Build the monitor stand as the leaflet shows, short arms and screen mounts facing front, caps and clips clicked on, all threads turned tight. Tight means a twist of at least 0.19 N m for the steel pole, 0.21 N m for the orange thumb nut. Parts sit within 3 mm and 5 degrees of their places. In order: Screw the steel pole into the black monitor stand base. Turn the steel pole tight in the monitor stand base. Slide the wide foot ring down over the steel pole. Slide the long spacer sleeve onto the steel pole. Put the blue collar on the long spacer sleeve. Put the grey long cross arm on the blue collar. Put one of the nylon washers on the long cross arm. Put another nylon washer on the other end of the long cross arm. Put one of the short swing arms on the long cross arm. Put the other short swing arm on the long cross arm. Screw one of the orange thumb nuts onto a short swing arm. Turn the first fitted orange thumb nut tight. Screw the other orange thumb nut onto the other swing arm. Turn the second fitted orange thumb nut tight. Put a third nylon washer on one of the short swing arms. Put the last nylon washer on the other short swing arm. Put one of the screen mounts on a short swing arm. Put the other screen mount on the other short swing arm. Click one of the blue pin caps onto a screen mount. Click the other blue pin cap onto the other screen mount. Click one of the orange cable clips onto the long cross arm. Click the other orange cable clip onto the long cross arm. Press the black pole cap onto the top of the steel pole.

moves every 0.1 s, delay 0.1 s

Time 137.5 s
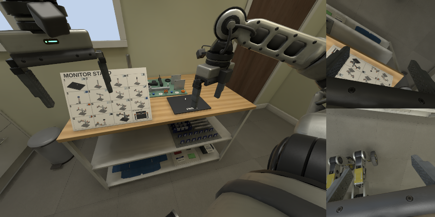C537 R537555332500600500585500553110e601522307 L451535306500600500415500447110e407498251 E468538

hold
L495501493499496500500
L487503481498489499500
L478505470498481498500
L472507462498476497500
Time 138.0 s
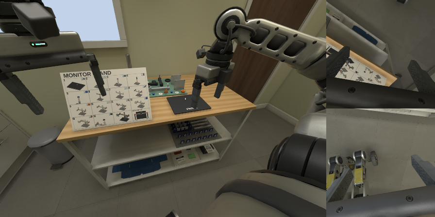C537 R537555332500600500585500553110e601522307 L445536298502600498425500434110e401498245 E468538

L470507458497474496500e467504457
L469507457496474496500
L469507457497473496500
L469507457498473496500
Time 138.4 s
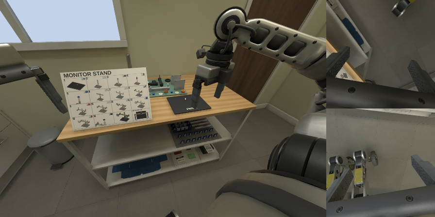C537 R537555332500600500585500553110e601522307 L432540280509600497457501410110e386502224 E468538

L469507457498474496500
L469507458498474496500
L469507459498473496500
L469507458499473496500
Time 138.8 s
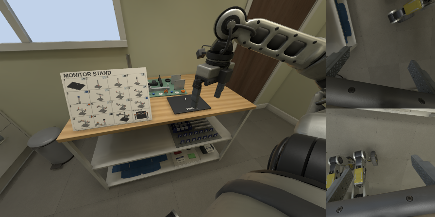C537 R537555332500600500585500553110e601522307 L418543261516599500497500400110e379511199 E468538

L469507458500474496500
L469508459501474495500
L468507460501473496500
L468507459501473496500
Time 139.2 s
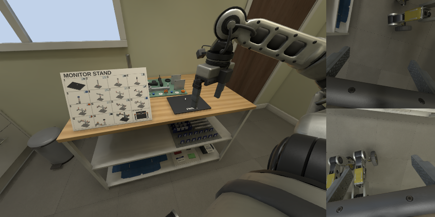C537 R537555332500600500585500553110e601522307 L406546245522597508533501406110e380521180 E468538

L468507459501473496500
L467507460502474497500
L467507460503474497500e525532466
L467508460503473497500e527527469
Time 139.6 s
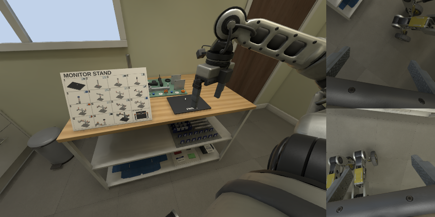C537 R537555332500600500585500553110e601522307 L390549225521595522572500430110e391539155 E468538

L466508460503473497500e529517471
L466507459503473498500e532507470
L466507459503474499500e533499471
L465507459503474499500e533492474
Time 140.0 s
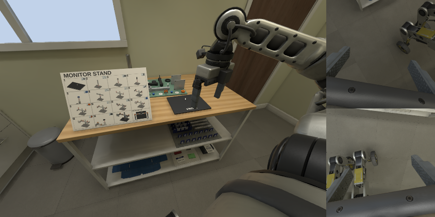C537 R537555332500600500585500553110e601522307 L375552207513593535594500465110e405543142 E468538

L465507460504473499500e531488478
L465507459504473500500e531482480
L465507459504473501500e528482484
L465507459504473501500e520489490
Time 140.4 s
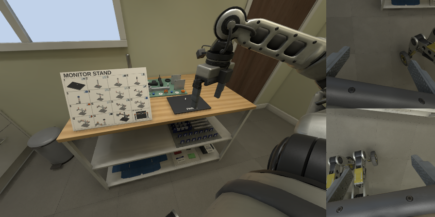C537 R537555332500600500585500553110e601522307 L359556188498590543600500506110e418537134 E468538

L464507458504473501500
L464507458504473502500
L464508458504473502500
L464508457504473502500
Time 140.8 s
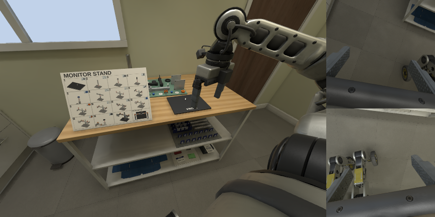C537 R537556332500600500585500553110e601522307 L346559171480588544591500541110e422536132 E468538

L464507457503473503500
L464508457503473504500e495505502
L464508457503474504500
L464507457503474504500
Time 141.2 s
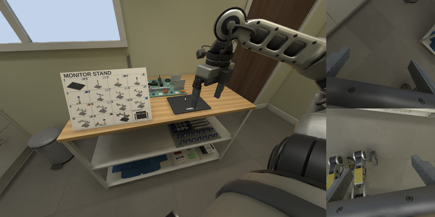C537 R537556332500600500585500553110e601522307 L328562149458583535563500577110e420537133 E468538

L464507457502473504500
L464508456501473504500
L464507456501473504500
L465507457501473505500e477502514
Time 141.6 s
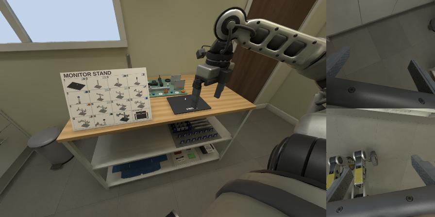C537 R537556332500600500585500553110e601522307 L313565129442580517527499596110e413536136 E468538

L470506463500477504500
L476505472500482503500
L485503483499489503500
L493501495
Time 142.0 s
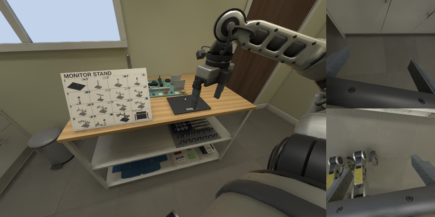C537 R537556332500600500585500553110e601522306 L303568115436577500500500600110e404536142 E468538

L498500501500499500500
hold
hold
R500498500 L499497501
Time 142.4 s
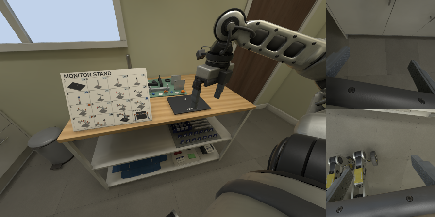C537 R537556332500600500585500553110e601522307 L303568115436577499499500600110e404536142 E468538

R500492500e500494500 L499492501e500493500
R500485500e500486500 L500486500e500485500
R500479500e500480500 L500479500e500480500
R500476500e499478500 L500476500e499479500
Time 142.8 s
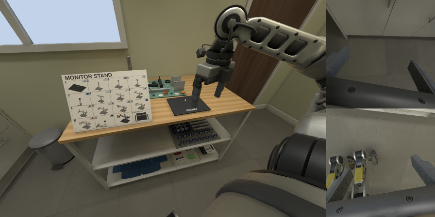C537 R537555332500600500585500553110e601522307 L302566115436577499499500600110e404535143 E468538

R500480500e499481500 L500480500e500482500
R500484500e500484500 L500484500e500484500
R500485500e500484500 L500484500e500484500
R500483500e500483501 L500483500e500483500
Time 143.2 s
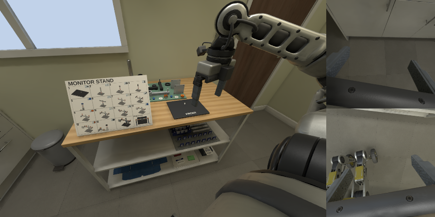C537 R537553332500600500585500553110e601521307 L302565115436577499499500600110e404534143 E468538

R500480500e500481501 L500481500e500481500
R500479500e500479500 L499480501e500479500
R500481500e500480500 L500481501e500480500
R500480500e500480500 L500480500e501480500
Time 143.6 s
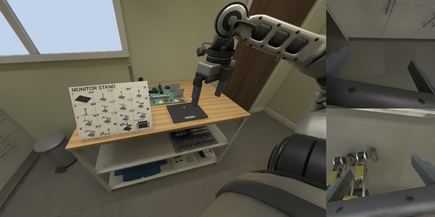C537 R537554332500600500585500553110e601521307 L302566116436577499499500600110e404535143 E468538

R500482500e500480500 L500481499e501480500
R500487500e501483499 L500487500e501483499
L500494500
hold
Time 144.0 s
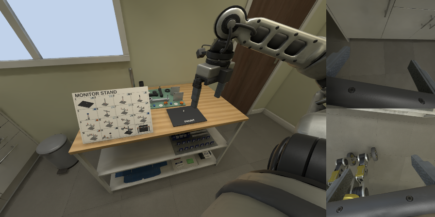C537 R537555332500600500585500553110e601522307 L302567116436577499499500600110e404535143 E468538

hold
hold
hold
R500499500
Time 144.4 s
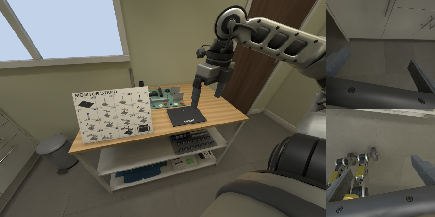C537 R537555331500600500585500553110e601522306 L302567115436577499499500600110e404535143 E468538

B505500501
B516500503
B528500504
B539500506
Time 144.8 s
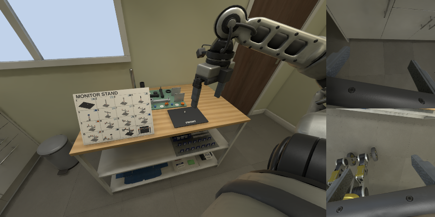C537 R537555332500600500585500553110e601522307 L302567115436577499499500600110e404535143 E468538

L499500502 B549500508
B556501509
B561501509
B563501510
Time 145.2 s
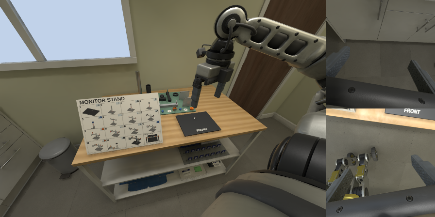C537 R537555332500600500585500553110e601521307 L302567115436577499499500600110e404535143 E468538

B563500510
B561500510
B557500509
B550501508
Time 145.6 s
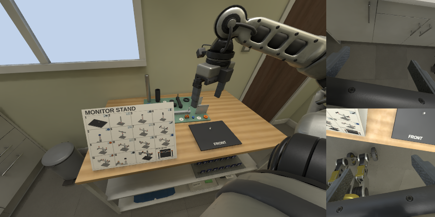C537 R537555331500600500585500553110e601521306 L302566115436577499499500600110e404535142 E468538

B542501507
B531500505
B520500503
B508500501
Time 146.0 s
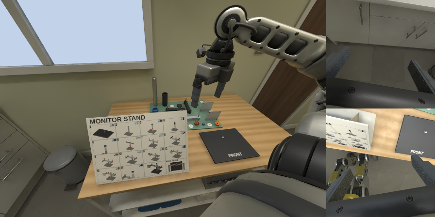C537 R537555331500600500585500553110e601521306 L302566115436577499499500600110e404534142 E468538

B501500498
B499500493
B500500487
B500500481
